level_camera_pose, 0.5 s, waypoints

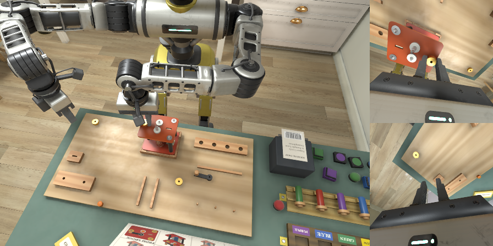R -357 557 381, 0 100 0, 72 0 -69, 24. L -132 593 381, 0 100 0, -100 0 3, 22. Base. Camera 742, 0 84 54, 100 0 0
R411639345500600500572500431024 L467648345500600500400500503022 B500500500

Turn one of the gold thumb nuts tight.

L467648345500600500400500509032
